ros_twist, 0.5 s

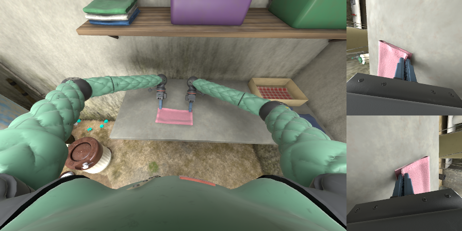R 685 -132 847, -62 6 -79, -78 6 62, 3. L 711 100 848, -61 6 -79, 79 -7 -61, 4. Base. Head 0 55. Camera 139 -1 1570, 57 0 -83, 0 -100 0

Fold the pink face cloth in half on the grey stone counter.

right_twist: {linear: {x: 0.000, y: -0.001, z: 0.001}, angular: {x: -0.02, y: 0.00, z: 0.00}}
right_gripper: {position: 0.018}
left_twist: {linear: {x: 0.000, y: 0.000, z: 0.000}, angular: {x: 0.00, y: 0.00, z: -0.01}}
left_gripper: {position: 0.010}
cmd_vel: {linear: {x: 0.000, y: 0.000}, angular: {z: 0.000}}
head: {pan: 0.00, tilt: 0.00}
